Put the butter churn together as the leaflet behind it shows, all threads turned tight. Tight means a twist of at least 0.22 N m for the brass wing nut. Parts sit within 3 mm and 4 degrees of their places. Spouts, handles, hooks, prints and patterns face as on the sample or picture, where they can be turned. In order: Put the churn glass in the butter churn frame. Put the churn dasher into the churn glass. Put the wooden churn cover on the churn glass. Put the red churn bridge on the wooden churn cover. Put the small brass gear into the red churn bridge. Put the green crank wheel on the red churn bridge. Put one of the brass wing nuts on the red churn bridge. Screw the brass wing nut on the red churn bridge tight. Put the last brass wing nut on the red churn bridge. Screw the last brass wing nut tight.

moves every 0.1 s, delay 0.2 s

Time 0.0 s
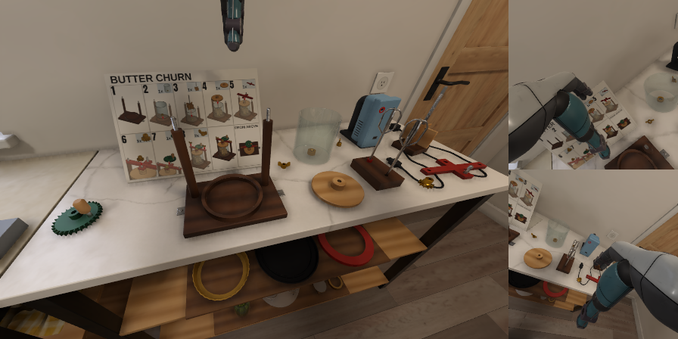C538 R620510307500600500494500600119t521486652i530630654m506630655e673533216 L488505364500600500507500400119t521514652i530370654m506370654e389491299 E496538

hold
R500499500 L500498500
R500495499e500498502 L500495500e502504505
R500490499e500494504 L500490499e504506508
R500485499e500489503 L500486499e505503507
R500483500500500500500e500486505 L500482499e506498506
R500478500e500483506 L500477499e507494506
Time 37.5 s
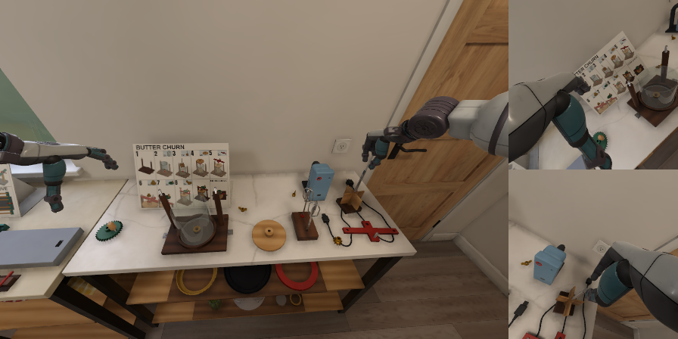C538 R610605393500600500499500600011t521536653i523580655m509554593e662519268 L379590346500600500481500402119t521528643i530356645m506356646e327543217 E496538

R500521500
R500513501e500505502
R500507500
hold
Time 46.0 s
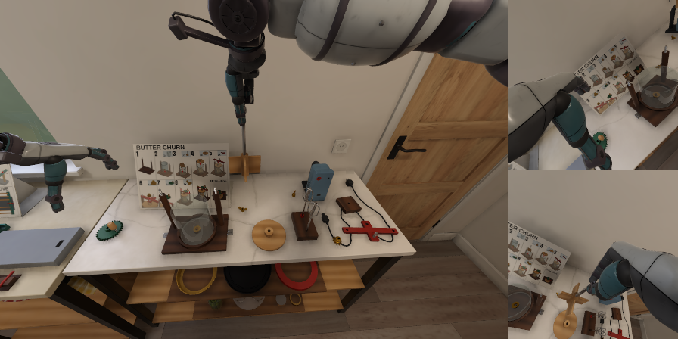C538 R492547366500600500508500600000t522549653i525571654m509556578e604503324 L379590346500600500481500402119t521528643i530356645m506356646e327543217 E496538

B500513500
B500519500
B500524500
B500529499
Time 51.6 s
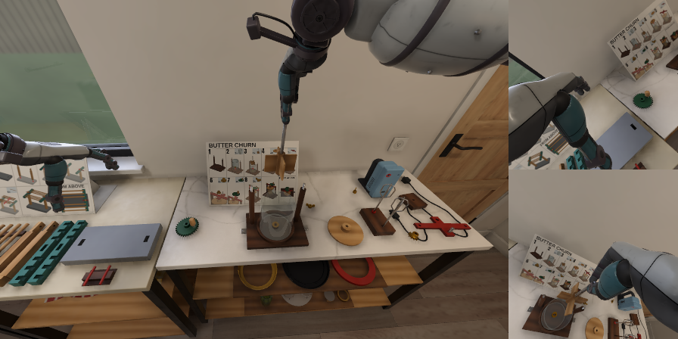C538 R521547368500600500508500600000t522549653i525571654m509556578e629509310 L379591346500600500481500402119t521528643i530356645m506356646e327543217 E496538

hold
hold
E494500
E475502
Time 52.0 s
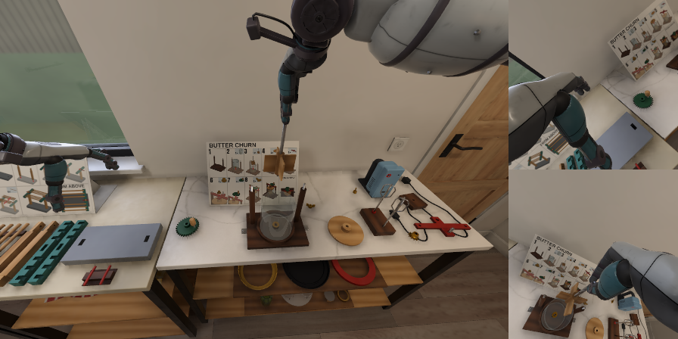C538 R521547368500600500508500600000t522549653i525571654m509556578e629509310 L379591346500600500481500402119t521528643i530356645m506356646e327543217 E496538

E452504
E440505
E450504
hold
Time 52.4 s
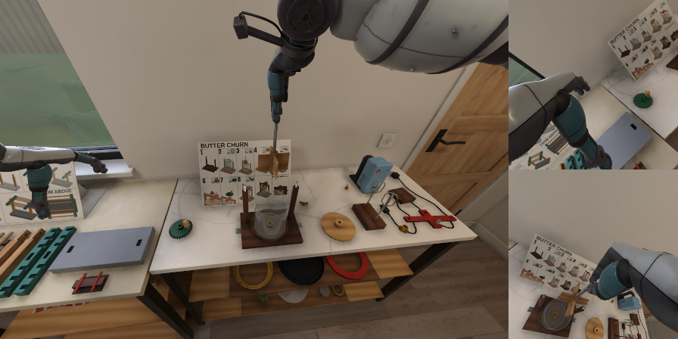C538 R506547370500600500498500600000t522549653i525571654m509556578e619509323 L368590333500600500491500400119t521528643i530356645m506356646e329543199 E490539

hold
hold
hold
hold
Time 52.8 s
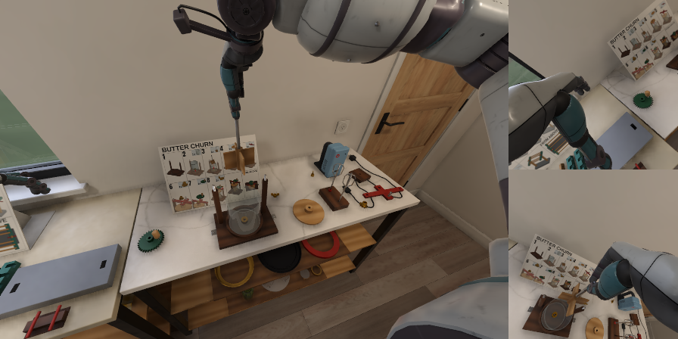C539 R486547369500600500484500599000t522549653i525571654m509556578e605508339 L354590314500600500505500400119t521528643i530356645m506356646e335543176 E482540

hold
R500503499
R501506498e502495497
R501512496500501500500e503488494
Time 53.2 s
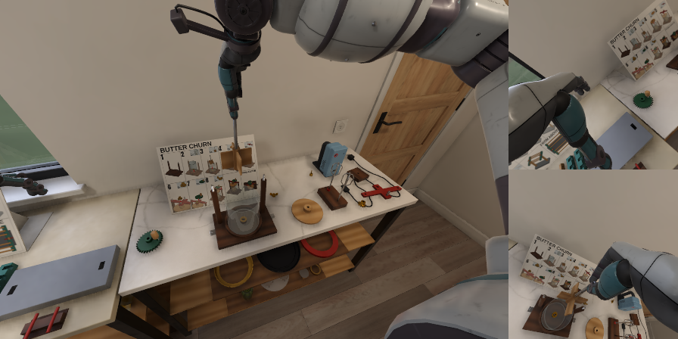C539 R486547369500600500484500599000t522549653i525571654m509556578e605509339 L354590314500600500505500400119t521528643i530356645m506356646e335543176 E482540

R502515495e504485492
R502520493500501500500e503487493
R502523493500501500500e503489494
R502525493500501500500e501490495
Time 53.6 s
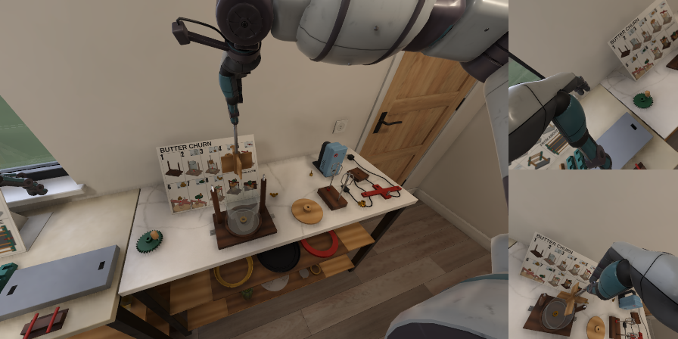C539 R486552368500600500484500599000t522549653i525571654m509556578e607504337 L354590314500600500505500400119t521528643i530356645m506356646e335543176 E482540

R502525494500501500500
R503525493500501500500
R503525493500501500500
R502522494500501500500
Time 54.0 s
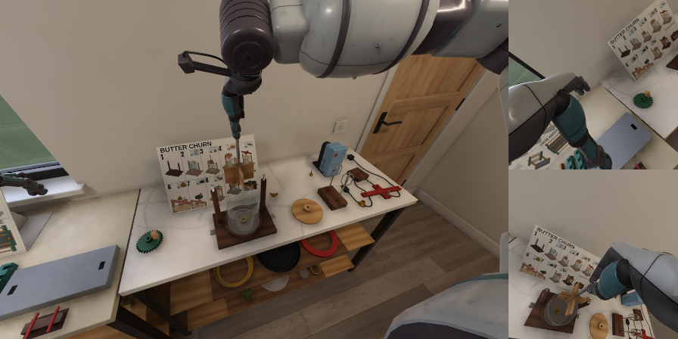C539 R487563365500600500486500599000t522549653i525571654m509556578e607502336 L354590314500600500505500400119t521528643i530356645m506356646e335543176 E482540

R501518496500501500500
R501513497
R500508498
R500504499
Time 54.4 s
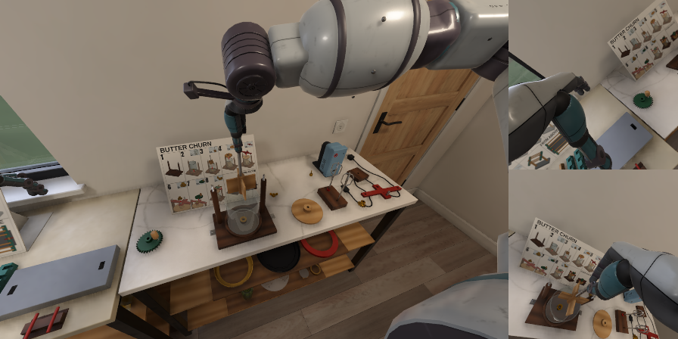C539 R488571363500600500487500599000t522549653i525571654m509556578e607504337 L354590314500600500505500400119t521528643i530356645m506356646e335543176 E482540

hold
hold
R500501500
R501502501
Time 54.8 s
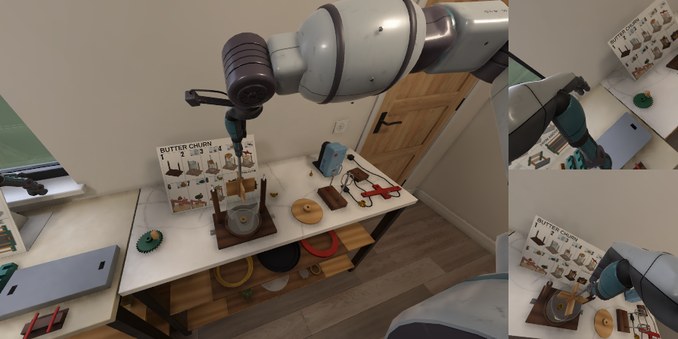C539 R488573362500600500487500599000t522549653i525571654m509556578e607505337 L354590314500600500505500400119t521528643i530356645m506356646e335543176 E482540

R501506501
R501510501e500499500
R501516501e499495499
R501520501500499500500
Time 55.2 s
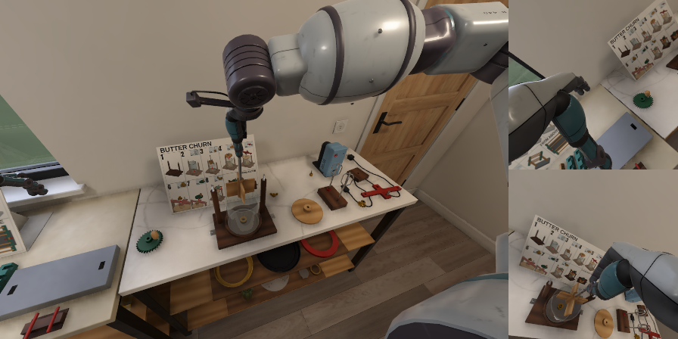C539 R488574363500600500487500599000t522549653i525571654m509556578e607505337 L354590314500600500505500400119t521528643i530356645m506356646e335543176 E482540

R501525501
R502531501
R501533502
R501533502e493501504
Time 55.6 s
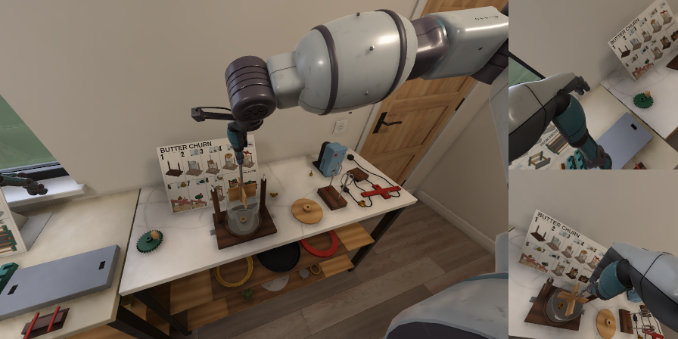C539 R489584363500600500486500599000t522549653i525571654m509556578e606507338 L354591314500600500505500400119t521528643i530356645m506356646e335543176 E482540

R501532501e492500504
R500528500
R500524499
R500519500
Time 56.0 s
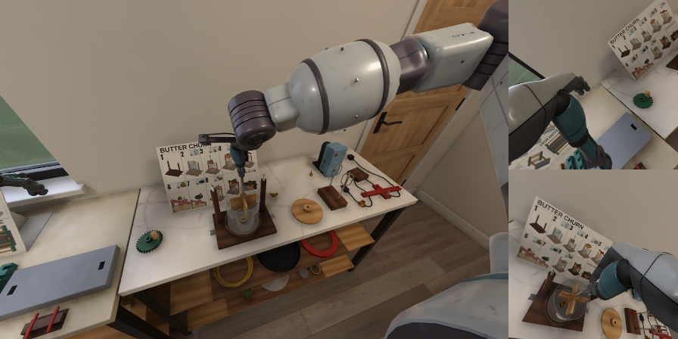C539 R489597364500600500486500599000t522549653i525571654m509556578e603509340 L354590314500600500505500400119t521528643i530356645m506356646e335543176 E482540

R500513500
R500509500
hold
hold
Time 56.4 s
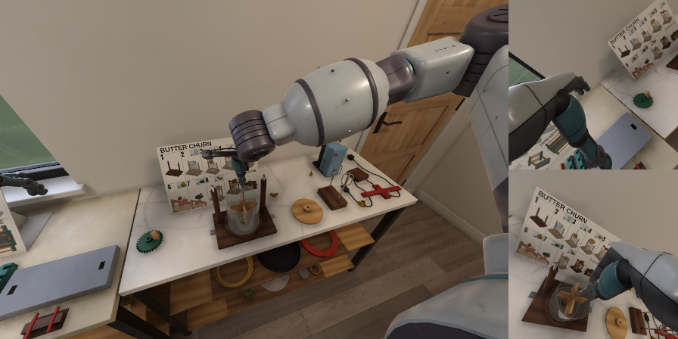C539 R489604363500600500486500599000t522549653i525571654m509556578e602511342 L354590314500600500505500400119t521528643i530356645m506356646e335543176 E482540

hold
hold
R500501500
R499501500
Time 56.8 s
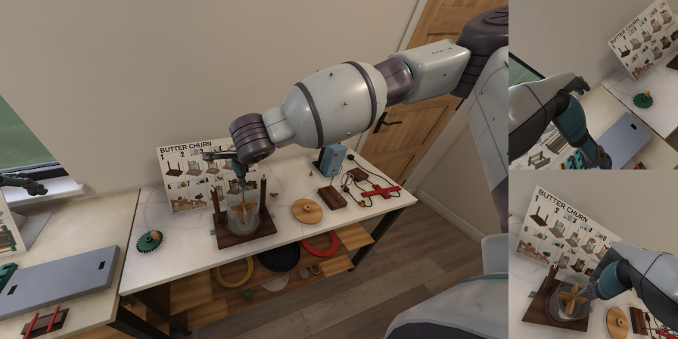C539 R489605364500600500486500599000t522549653i525571654m509556578e602511342 L354590314500600500505500400119t521528643i530356645m506356646e335543176 E482540

R498502499500499500500
R498503499
R499506499
R499508500
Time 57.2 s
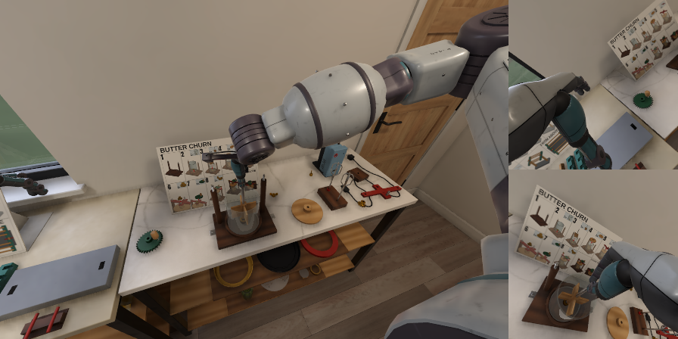C539 R488605363500600500486500599000t522549653i525571654m509556578e601512342 L354590314500600500505500400119t521528643i530356645m506356646e335543176 E482540

R499510500
R500510500
R500508500
R500505500
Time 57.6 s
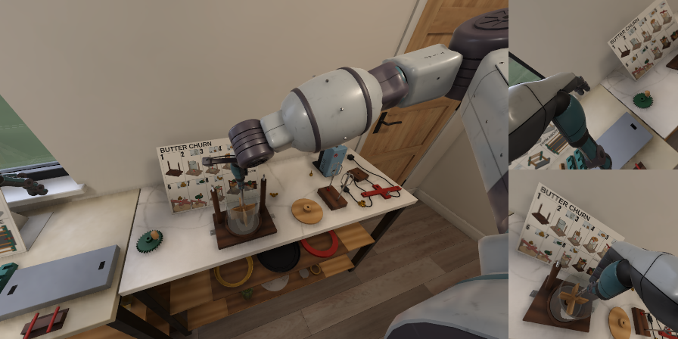C539 R488609363500600500486500599000t522549653i525571654m509556578e600513343 L354590314500600500505500400119t521528643i530356645m506356646e335543176 E482540

R500502500
hold
hold
hold
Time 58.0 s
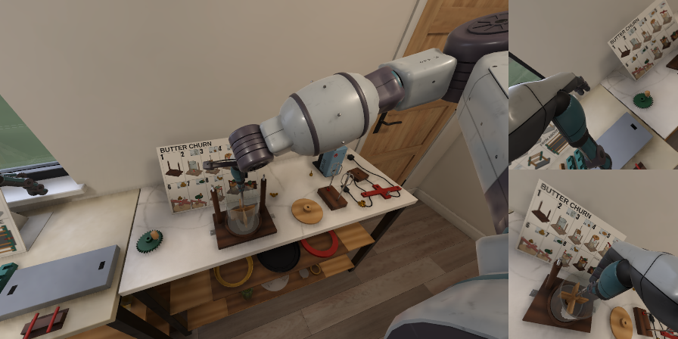C539 R488611363500600500486500599000t522549653i525571654m509556578e600514344 L354590314500600500505500400119t521528643i530356645m506356646e335543176 E482540

hold
Rt501509497i501492498
R500500500t500503499i500497499
Rt500499500i500500499e502505501
Ri500500499
Rt500499500i500501500
hold
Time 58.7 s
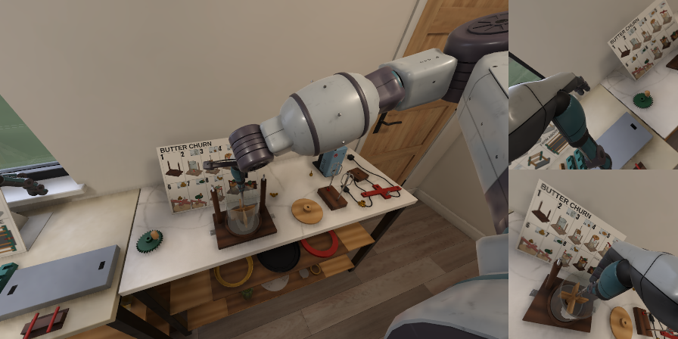C539 R488611363500600500486500599000t521548653i524572654m509556578e600515344 L354590314500600500505500400119t521528643i530356645m506356646e335543176 E482540

Rt501497500i500503500
Rt500492500i499507500m500498503
Rt500490500i499508500m500500505
Ri499505501m500499506
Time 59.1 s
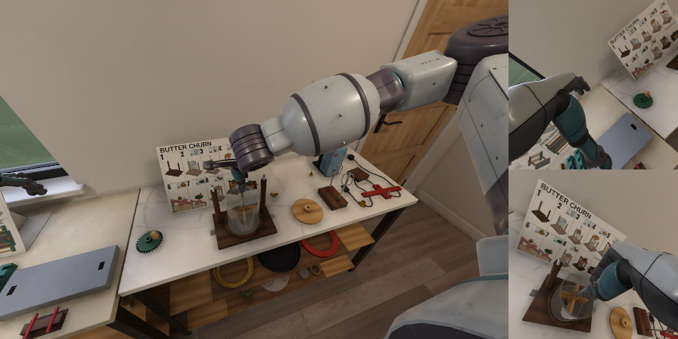C539 R488610363500600500486500599000t522546653i524574654m509556578e600515343 L354590313500600500505500400119t521528643i530356645m506356646e335543175 E482540

Rm500497506
Ri500499500m500498506
Rm500499505
hold
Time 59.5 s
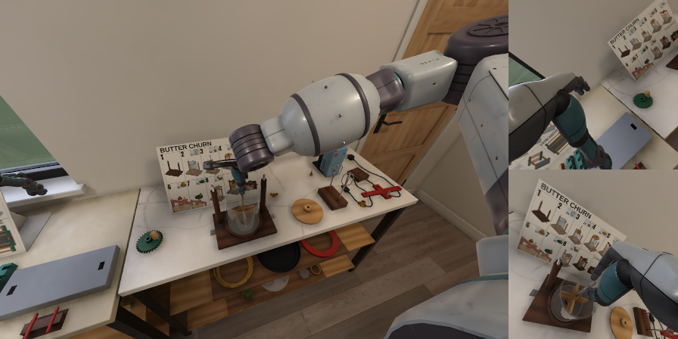C539 R488610363500600500486500599010t521537653i523581655m509553586e600515343 L354590313500600500505500400119t521528643i530356645m506356646e335543175 E482540

Rm500500503
hold
Rm500501502
R500499500m500501502
R500495500m500501502
R500489500
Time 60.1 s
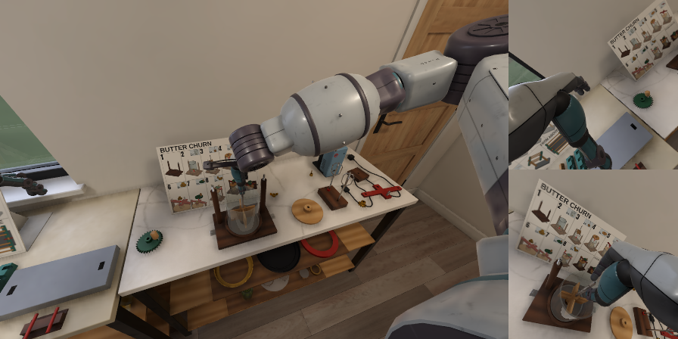C539 R488610363500600500486500599010t522537653i523580655m509553592e600515343 L354590313500600500505500400119t521528643i530356645m506356646e335543175 E482540

R500480500
R500473500
R500469500
R500470499
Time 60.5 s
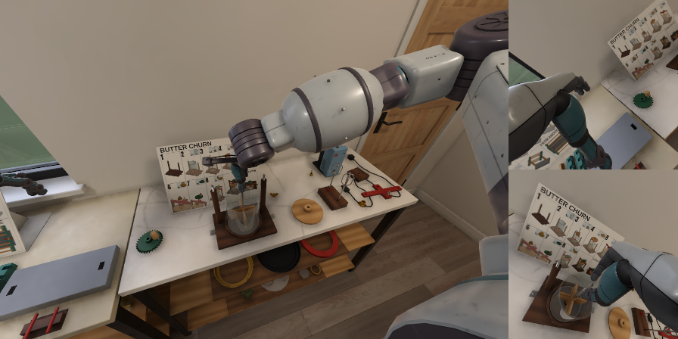C539 R488605363500600500486500599010t522537653i523580655m509554593e602510341 L354590313500600500505500400119t521528643i530356645m506356646e335543175 E482540

R500476500
R500484500
R500492500e502498498
Re502502500
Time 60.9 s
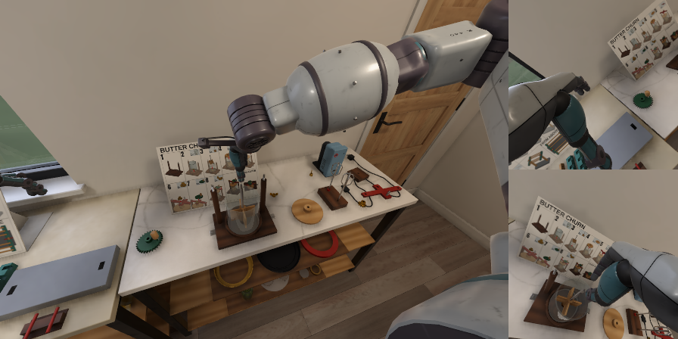C539 R488594363500600500485500599010t522537653i523580655m509554593e603505339 L354590313500600500505500400119t521528643i530356645m506356646e335543176 E482540

hold
hold
hold
hold
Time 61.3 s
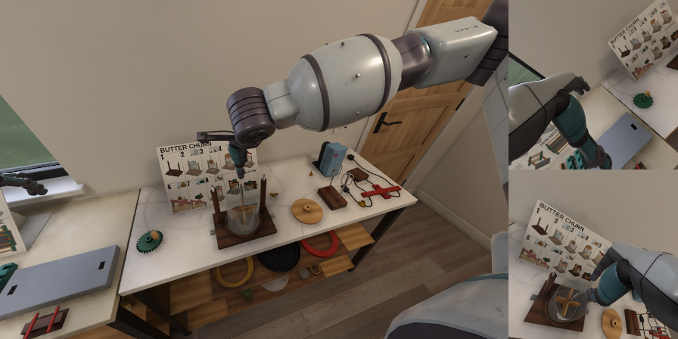C539 R488593363500600500486500599010t522537653i523580655m509554593e604506339 L354590313500600500505500400119t521528643i530356645m506356646e335543176 E482540

R500501500t500499500i500502501
Rt499488502i500512502m499502513
Rt499471503i502526503m498512538
Rt500462500i505537500m497544555
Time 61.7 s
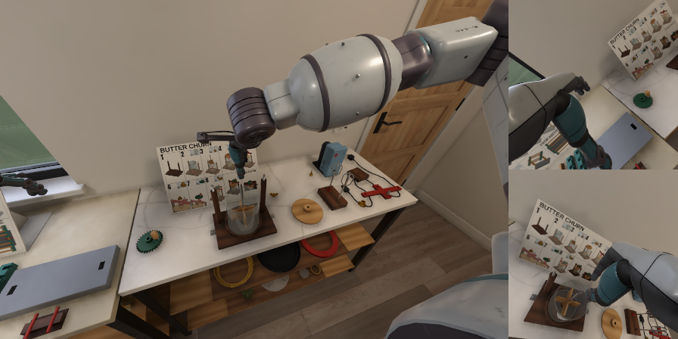C539 R488593363500600500486500599012t521536654i523581655m509554594e604506339 L354590314500600500505500400119t521528643i530356645m506356646e335543176 E482540

Rt501464497i507533498m501569545
Rt501476496i507521497m502562521
Ri506512497
Rm501512499
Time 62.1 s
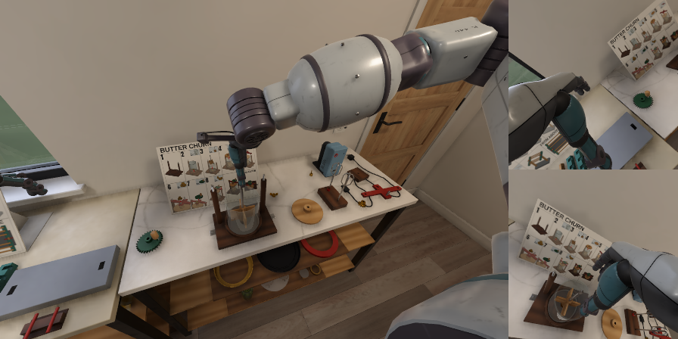C539 R488593363500600500486500599101t521494654i529622656m507609655e604506339 L354590314500600500505500400119t521528643i530356645m506356646e335543175 E482540

hold
R502500500t500504501i500497500m500496500
R505501501500499500500t500508501i500494500m500492500
R511501503500498500500t500511501i500492500m500490500
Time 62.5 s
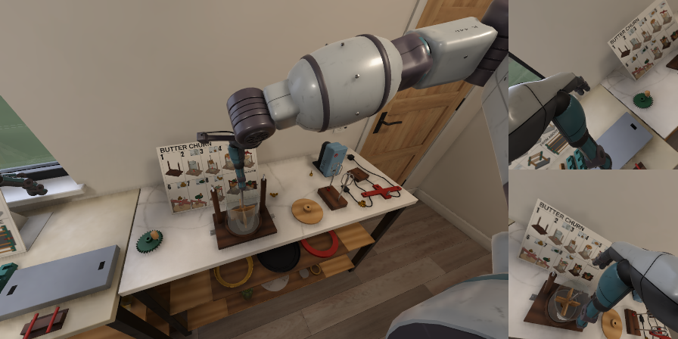C539 R488593363500600500486500599119t521487652i534627655m509630655e604506339 L354590314500600500505500400119t521528643i530356645m506356646e335543175 E482540

R519502504500497500500t500511500i500493499m500490500
R527503505500496500500t500510500i500493499m500489500
R534504506500494500500t500510500i500492500m500489500
R540506508500493500500t500511500i500491500m500489500e548521474
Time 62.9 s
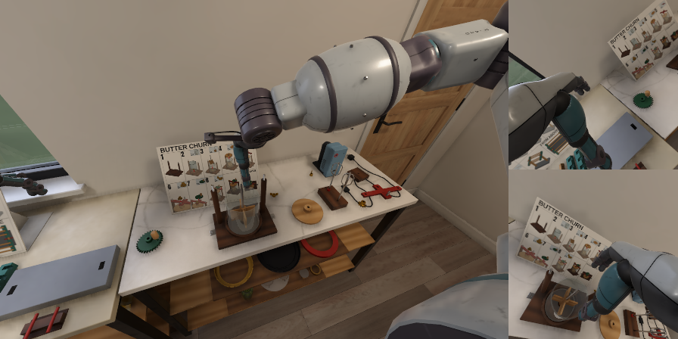C539 R494593364500600500482500598096t522500653i533616655m509617655e612508335 L354590314500600500505500400119t521528643i530356645m506356646e336543175 E482540

R544509510500492500500t500511500i500490500m501489500
R545515510499492500500t500511500i500490500m501489500
R544518510500492500500t500508500i500490500m500495500
R542522509500493500500t500502500i500496500m500495500
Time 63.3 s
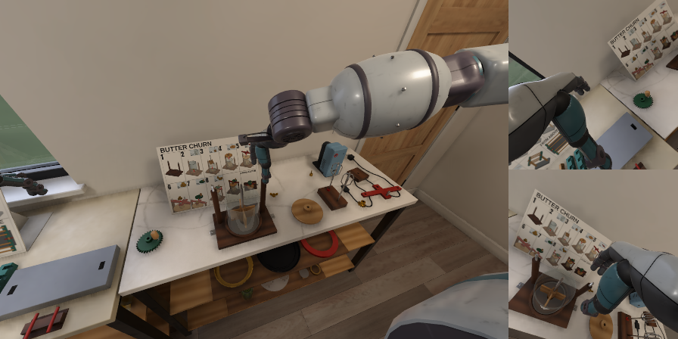C539 R510596368500600500472500596070t522513653i533604655m509603655e631516323 L354590314500600500505500400119t521528643i530356645m506356646e335543176 E482540

R540526508500493500500t500502500i500497500
R538530508500494500500t500501500e529522471
R537533508500494500500t500506499i500496499m500497499e526520472
R535535508500494501500t500501500i500499500m500500499
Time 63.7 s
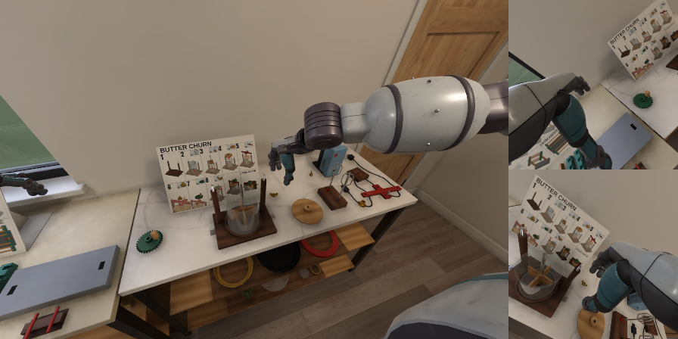C539 R527606371500600500462500593059t522518653i533598655m509597655e646526311 L354590314500600500505500400119t521528643i530356645m506356646e335543176 E482540

R534535508500494500500
R535536508500494500500m500501500
R534535507500494500500
R532534507500495500500e512512482
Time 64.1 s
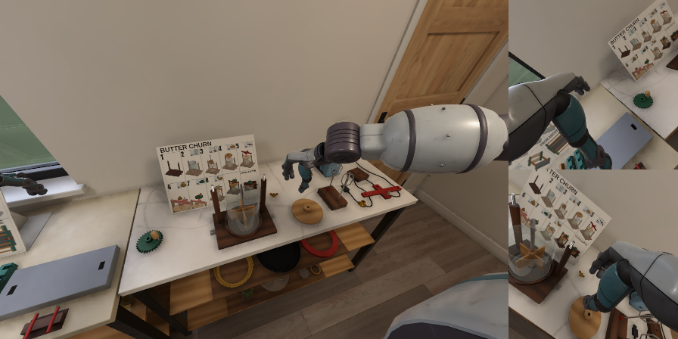C539 R541620374500600500454500589056t522520653i533596655m509596654e654535301 L354590314500600500505500400119t521528643i530356645m506356646e335543175 E482540

R529532506500495500500e509508486
R523527505501496500500
R518523504500497500500
R512516503500498500500
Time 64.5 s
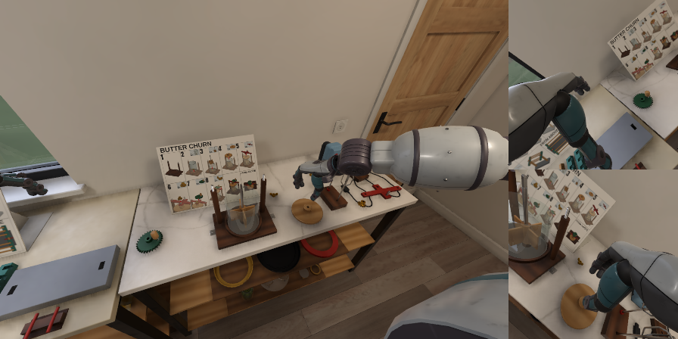C539 R554634377500600500448500585056t522520653i533596655m509596654e658539295 L354590314500600500505500400119t521528643i530356645m506356646e335543176 E482540

R508511502
R504507501
hold
hold
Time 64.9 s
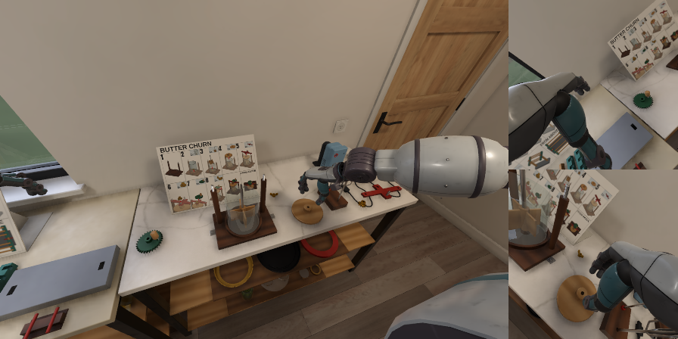C539 R559640378500600500445500584056t522520653i533596655m509596654e658540294 L354590313500600500505500400119t521528643i530356645m506356646e335543175 E482540

hold
R500504499
R500510499
R501519499
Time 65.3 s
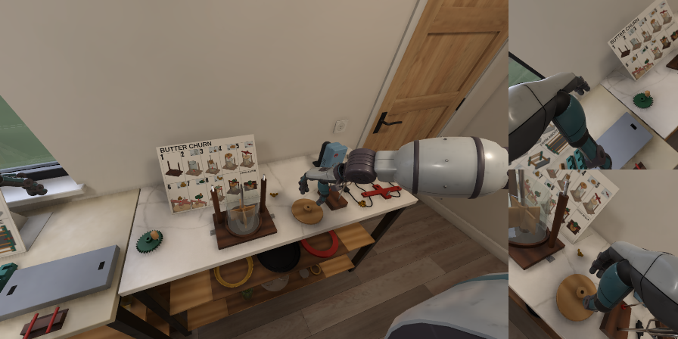C539 R559641378500600500446500584056t522520653i533596655m509596654e658540294 L354590314500600500505500400119t521528643i530356645m506356646e335543175 E482540

R501526500e493494513
R502532499e490493517
R501532500e488491520
R500529500e487494520
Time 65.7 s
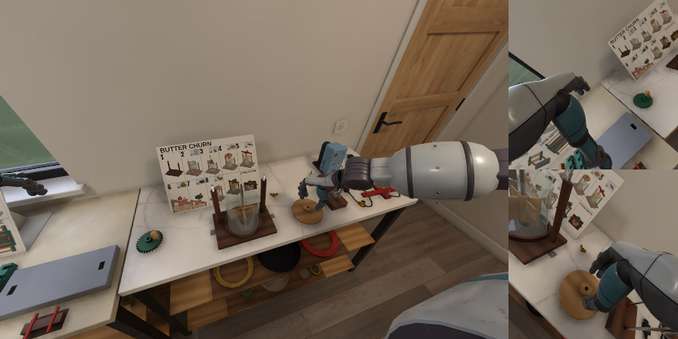C539 R559650378500600500446500584056t522520653i533596655m509596654e655538299 L354590314500600500505500400119t521528643i530356645m506356646e335543176 E482540

R500522500e489496516
R500513500e494497509
R500507499
hold
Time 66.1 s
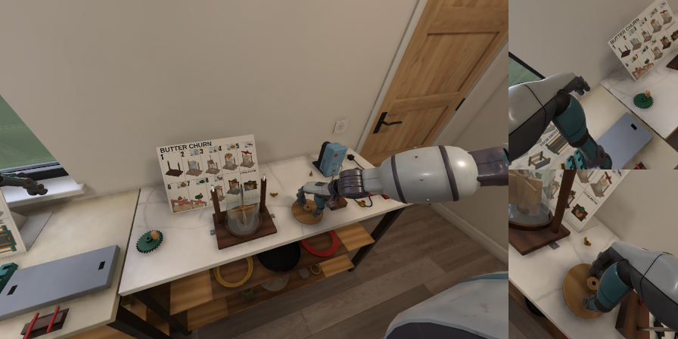C539 R559660378500600500446500584056t522520653i533596655m509596654e651537306 L354590314500600500506500400119t521528643i530356645m506356646e335543176 E482540

hold
Ri501500500
hold
Rt500502500i500498500m500499501
Rt500506500i500494500m500496501
Rt500509500i500491500m500492500
Rt500511500i500489500m500490500
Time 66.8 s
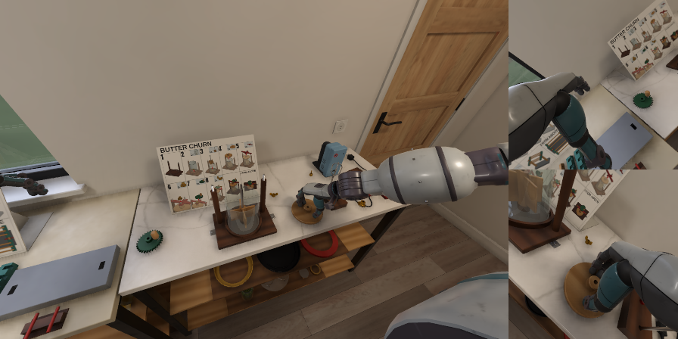C539 R559661378500600500446500584055t522520653i534595655m509596655e650537306 L354590314500600500505500400119t521528643i530356645m506356646e335543176 E482540

Rt500511500i500489500m500489500
Rt500510500m500500499
R501501500t500503500i500498499m500499499
Rt500506498i499496498m500495498
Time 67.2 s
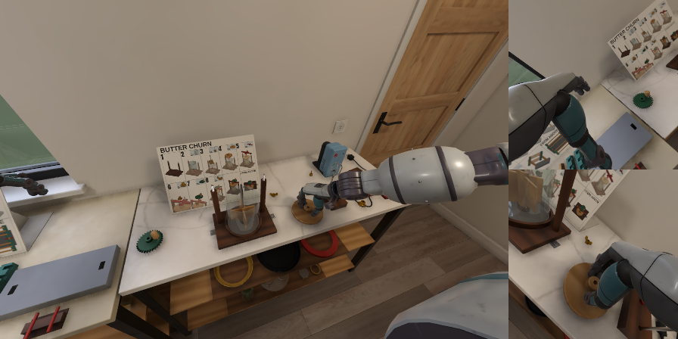C539 R559660378500600500446500584031t522532653i534583655m509585655e650537306 L354590314500600500505500400119t521528643i530356645m506356646e335543176 E482540

Rt501514495i498491497m499490497
R500501500t502521493i498487496m499488496
Rt501514496i499492498m499493498
Ri499491498m500492498
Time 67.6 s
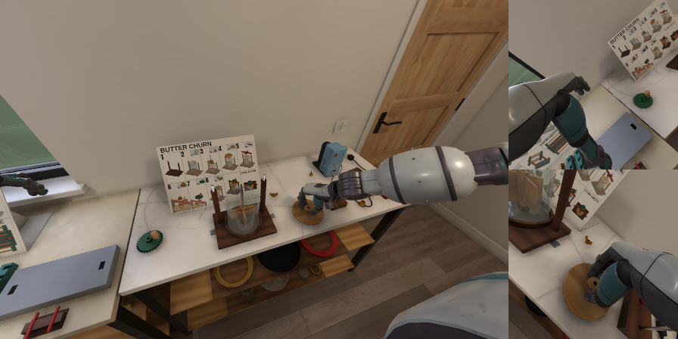C539 R559661378500600500446500584028t522535653i533581654m509584654e650537306 L354590314500600500505500400119t521528643i530356645m506356646e335543176 E482540

hold
hold
hold
R500496500
